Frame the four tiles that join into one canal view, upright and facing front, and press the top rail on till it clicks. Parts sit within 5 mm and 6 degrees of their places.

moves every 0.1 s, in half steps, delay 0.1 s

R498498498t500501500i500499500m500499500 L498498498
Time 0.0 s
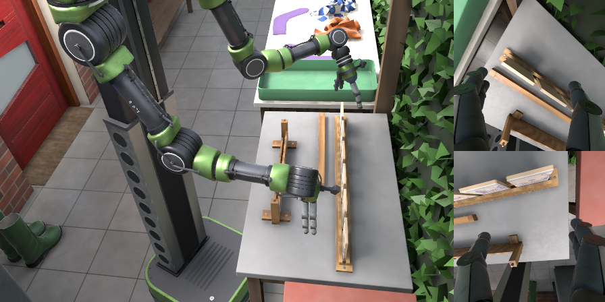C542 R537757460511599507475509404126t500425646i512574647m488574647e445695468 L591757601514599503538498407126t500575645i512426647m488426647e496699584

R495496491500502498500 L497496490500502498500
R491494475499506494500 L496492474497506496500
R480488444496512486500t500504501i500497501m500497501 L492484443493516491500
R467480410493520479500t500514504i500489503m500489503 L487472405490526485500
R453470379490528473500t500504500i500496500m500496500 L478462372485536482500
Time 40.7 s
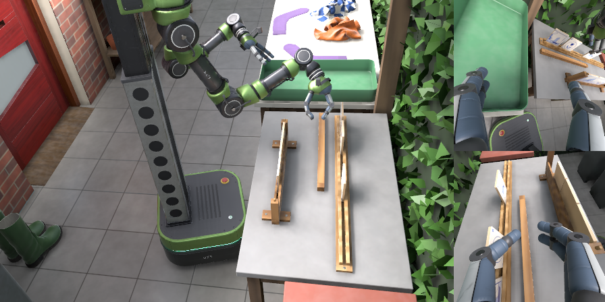C542 R559763582485565425402499519027t500477646i512522647m488522646e473746594 L514756680566562457478462410126t500575645i512426647m488426647e408752679

R588502613506496497500
R597514600
R600528579
R590538550504498497500
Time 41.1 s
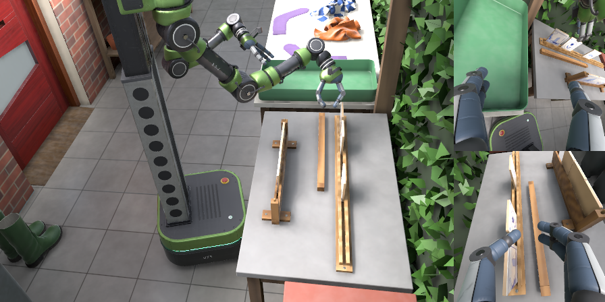C542 R574763600487566426402499517027t500477646i512522647m488522646e488736604 L514756680566562457478462410126t500575645i512426647m488426647e408752679

R570538523
R543528506
hold
hold
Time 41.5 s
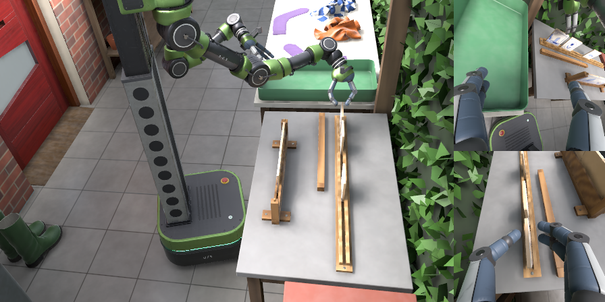C542 R586769606487567427401500517027t500477646i512522647m488522646e499725610 L514756680566562457478462410126t500575645i512426647m488426647e408752679

hold
hold
hold
hold
hold
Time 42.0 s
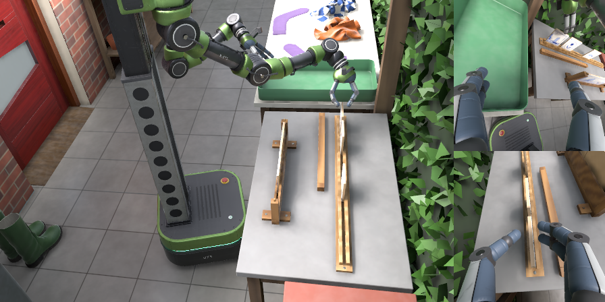C542 R587770606488568427401500516027t500477646i512522647m488522646e500724610 L514756680566562457478462410126t500575645i512426647m488426647e408752679

R499498496
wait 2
R498512498t500503499i500498500m500499500
R496528499t500509497i500494498m500494498
R495544497500498500500t500505500i500495500m500495500
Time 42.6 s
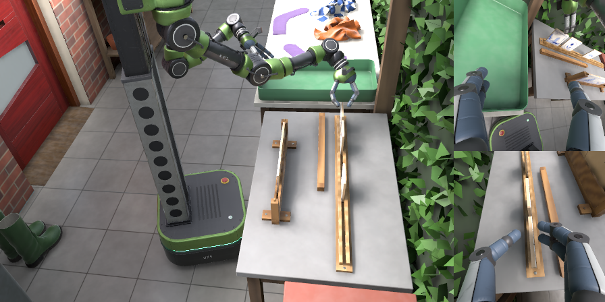C542 R588770606488568427401500516027t500478646i512521647m488521646e500724610 L514756680566562457478462410126t500575645i512426647m488426647e408752679

R495552497t500503501i500496501
R495552497t500502501i500497501m500497501
R496544499t500504500i500495500m500496500
R496530499t500505500i500494500m500496500
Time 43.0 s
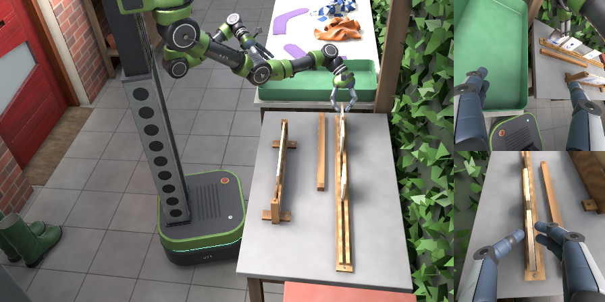C542 R587777605488567427401500516016t500483645i512516647m488517646e500724610 L514756680566562457478462410126t500575645i512426647m488426647e408752679

Rt500504500i500495500m500496500
Rt500504500i500495500m500496500
Rt500505500i500494499m500496500
R498500498t500499500i500499499m500495500
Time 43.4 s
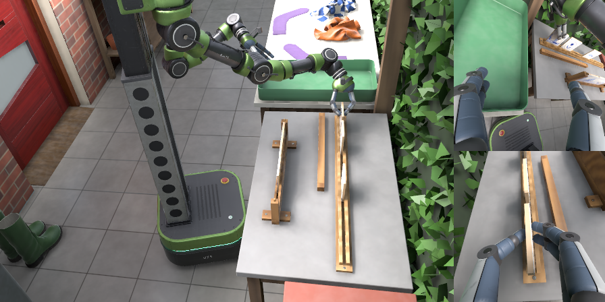C542 R587781605488567427401500516006t500488645i512511647m488512646e501723611 L514756680566562457478462410126t500575645i512426647m488426647e408752679

Rt500504498i500495498m500497499
Rt500513494i500489495m500492496
Rt500520489i500484493m500487493
R498496498t500521489i500484492m500486493
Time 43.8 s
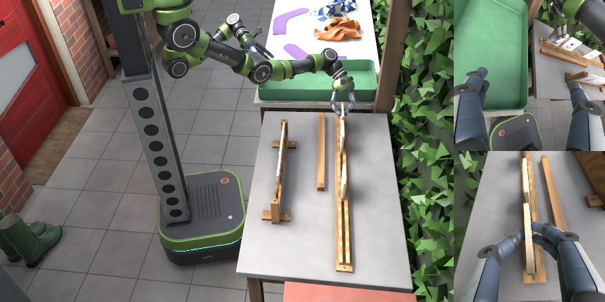C542 R587781606488567427401500516004t500489645i512510647m488510646e501723611 L514756680566562457478462410126t500575645i512426647m488426647e408752679

R498476498i500483492
R496450499t500519490
R483422494
R464402487
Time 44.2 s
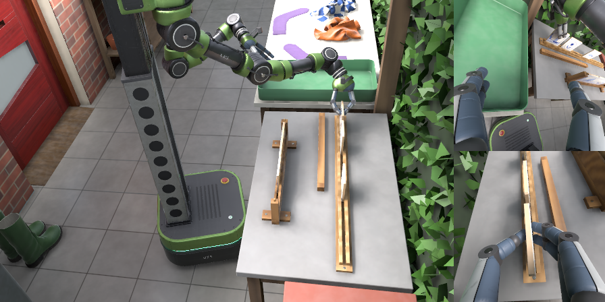C542 R587779605488568427401500516002t500490644i512509646m488510646e500724610 L514756680566562457478462410126t500575645i512426647m488426647e408752679

R440390478
R423386466
R410394450
R404408432498502502500
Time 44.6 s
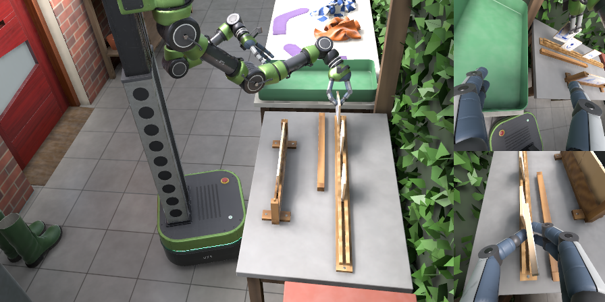C542 R580764603489568427401500515002t500491644i512509646m488510646e492732607 L514756680566562457478462410126t500575645i512426647m488426647e408752679

R405430410
R407450394498504502500
R413470381
R416484372
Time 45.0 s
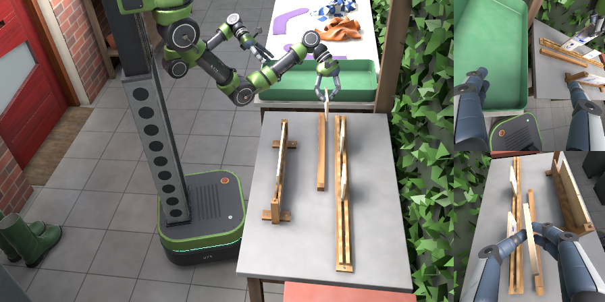C542 R566752592488568427401500516002t500491644i512509646m488510646e481741599 L514756680566562457478462410126t500575645i512426647m488426647e408752679

R419492370498504502500
R421494368
R423496369
R423496369500504502500
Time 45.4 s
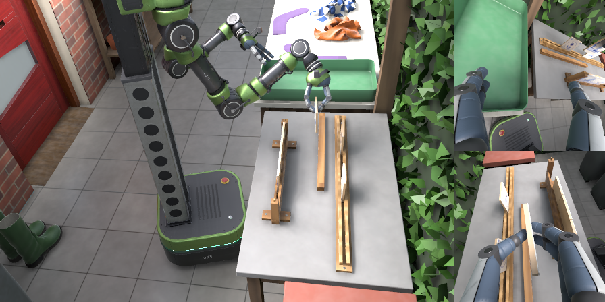C542 R555750575487568428401499517002t500491644i512509646m488510646e470748590 L514756680566562457478462410126t500575645i512426647m488426647e408752679

R421496369t500518491m500485493
R421496369
R421496369500502502500
R421496369
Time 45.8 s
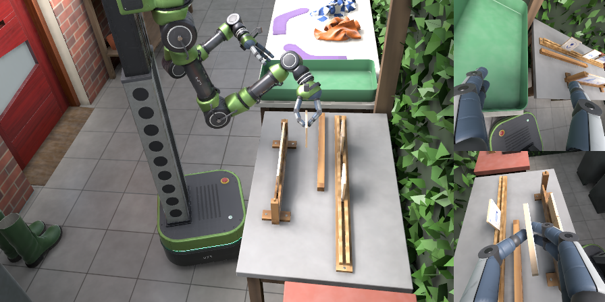C542 R542750552485568428402498519002t500491644i512509646m488510646e458752582 L514756680566562457478462410126t500575645i512426647m488426647e408752679

R421496369498504502500
R421496369
R424496371
R422496371500502500500
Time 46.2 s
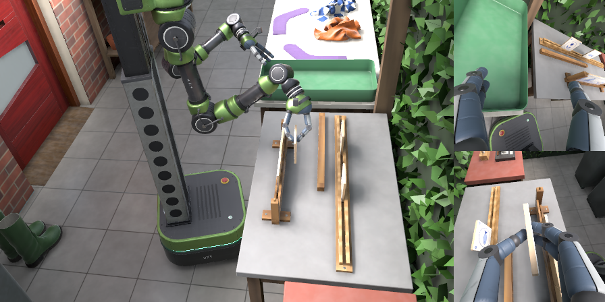C542 R532750535484568428402497520002t500491644i512509646m488510646e447753579 L514756680566562457478462410126t500575645i512426647m488426647e408752679

R422496371500502500500
R424496375
R435496392498502502500
R448498416498502502500
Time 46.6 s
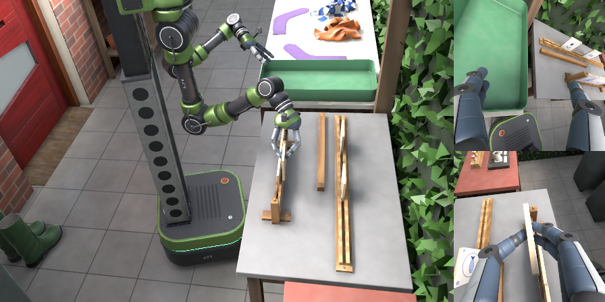C542 R519749513482568429402497521002t500491644i512509646m488510646e440754579 L514756680566562457478462410126t500575645i512426647m488426647e408752679

R466502446
R480506472
R492508489
R496508499
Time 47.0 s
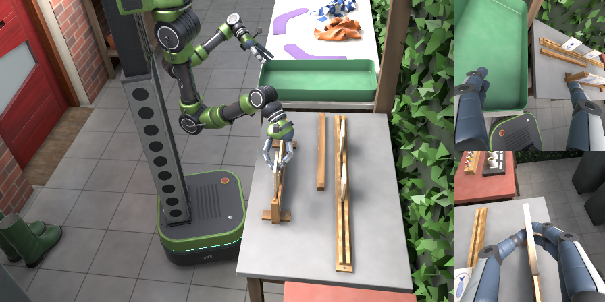C542 R513750502481568429403496522002t500491644i512509646m488510646e438754579 L514756680566562457478462410126t500575645i512426647m488426647e408752679

hold
hold
hold
R498498500
